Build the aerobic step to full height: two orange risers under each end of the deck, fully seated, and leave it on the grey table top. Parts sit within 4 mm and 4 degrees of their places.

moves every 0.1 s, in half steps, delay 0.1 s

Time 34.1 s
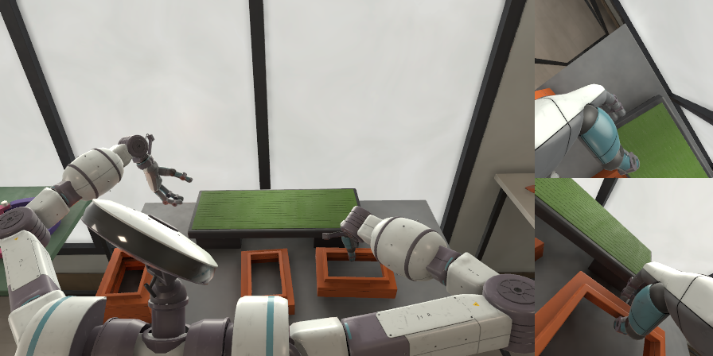C534 R563740492513599498508501600029t522531653i530581654m506581654e616665371 L409716551588547499547412499086t522495653i530389655m506389654e319678451

R446440486497536501500e484444548
R443464486496540500500
R443486486495540502500
R443494486495540502500
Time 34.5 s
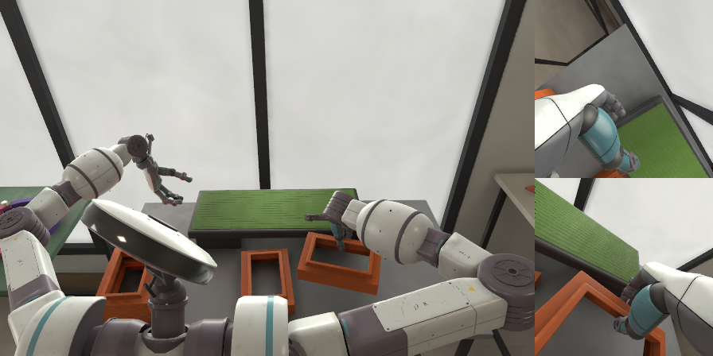C534 R554727489511599495531501595029t522532653i529581654m506581654e614655379 L408716551588547499547412499086t522495653i530389655m506389654e319678451

R444498485497540501500
R444498485497540501500
R445500483496540503500
R444498485495538502500
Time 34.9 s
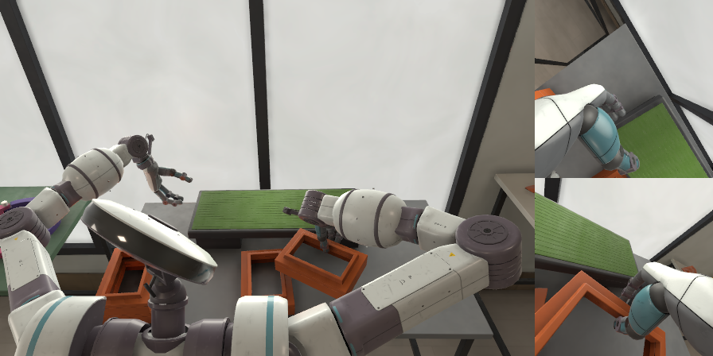C534 R542727486508599491557502582029t522532653i529581654m506581654e606643394 L408716551588547499547412499086t522495653i530389655m506389654e319678451

R446500486495538502500
R446498486496540503500e448468572
R445498483496540503500e451474567
R445498483496540503500
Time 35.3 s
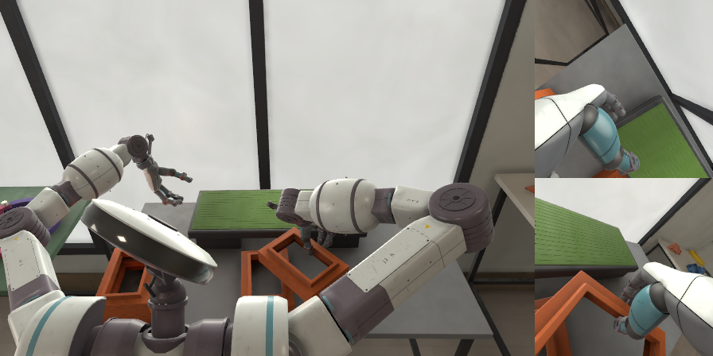C534 R531728483504599488578504563029t522532653i529581654m506581654e596634409 L408716551588547499547412499086t522495653i530389655m506389654e319678451

R446498486496540503500t502533488m501491497
R446500486496540503500
R446500486496538503500
R446502486496538503500 L500500500
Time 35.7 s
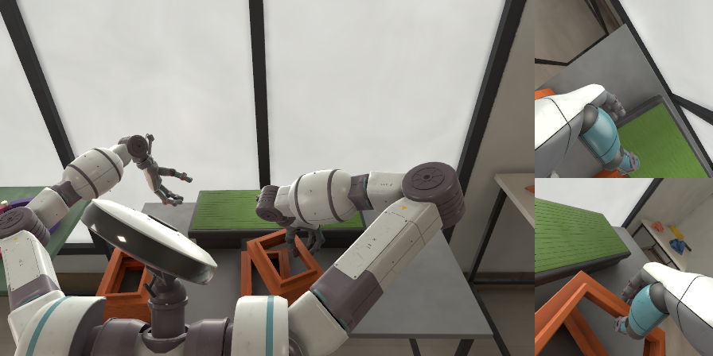C534 R519728479499599487592506538029t522532653i530581654m506581654e585629422 L408716551588547499547412499086t522495653i530389655m506389654e319678451

R449506485496536503500
R455508486496534503500e464502539
R467512489498524503500e477512528
R479516493498516503500
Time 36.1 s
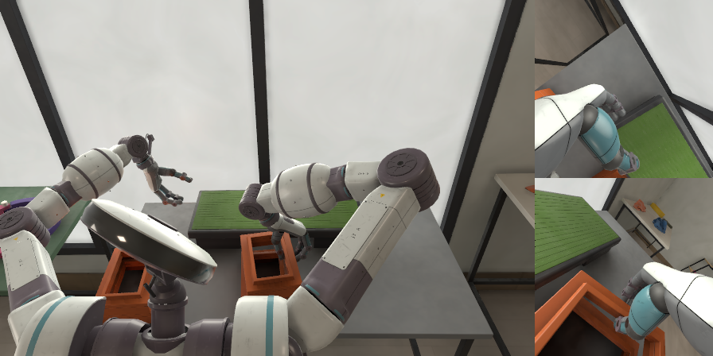C534 R508729476495599486599506513029t522532653i530581654m506581654e575627432 L408716551588547499547412499086t522495653i530389655m506389654e319678451

R490512497
hold
hold
R500496500500500504500
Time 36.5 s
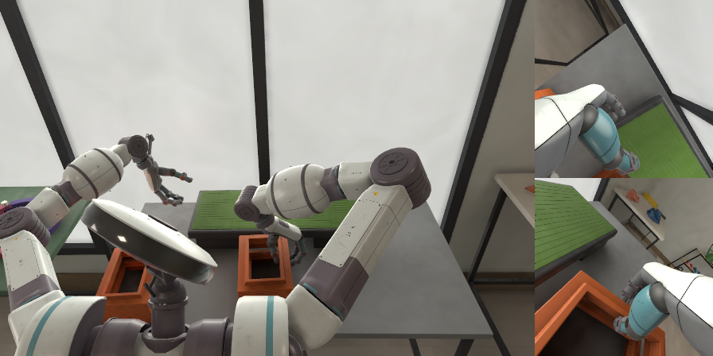C534 R506732475494599486600507506029t522532653i530581654m506581654e573629436 L409716551588547499547412499086t522495653i530389655m506389654e319678451

hold
hold
R503506499502498501500
R504516500
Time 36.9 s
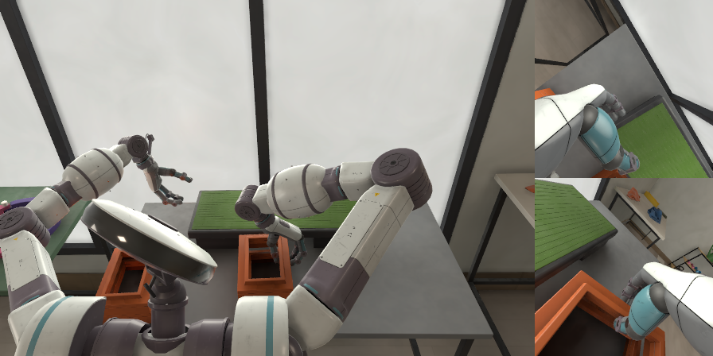C534 R506732475493599486600508506029t522532653i530581654m506581654e573629435 L408716551588547499547412499086t522495653i530389655m506389654e319678451

R504522500
R502522501500500500500
R500522500t501532489
R500520500
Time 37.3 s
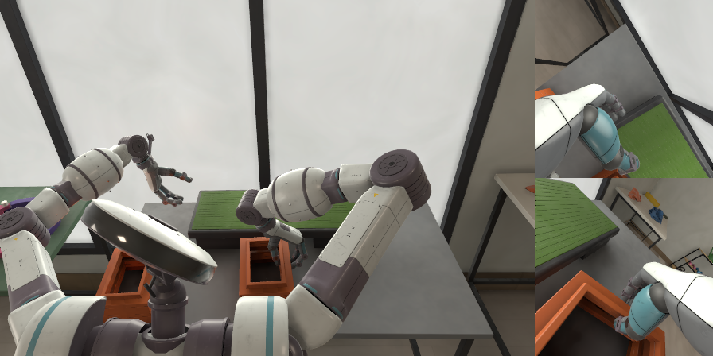C534 R506736475494599487600507506029t522532653i530581654m506581654e573630436 L409716551588547499547412499086t522495653i530389655m506389654e319678451

R500510500
hold
hold
hold
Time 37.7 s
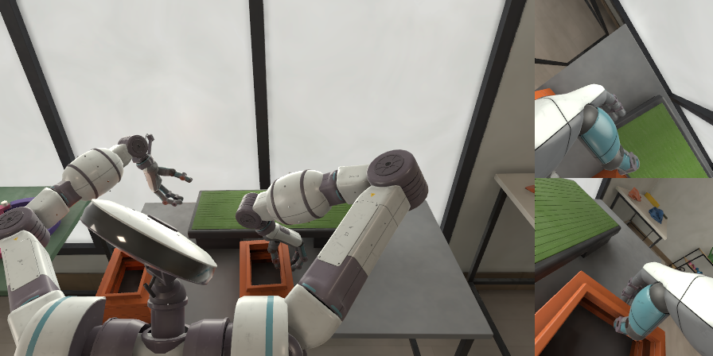C534 R506739475494599487600507506029t522532653i530581654m506581654e572631438 L408716551588547499547412499086t522495653i530389655m506389654e319678451

R500504500500500500500t500517496i500490497m500495499 L504506500
R503504499t501500500i500499500m500499500 L507512499
Rt500499500i500501500m500501500 L509522500
L511532501
Rt500501500i500501500m500502500 L511542501
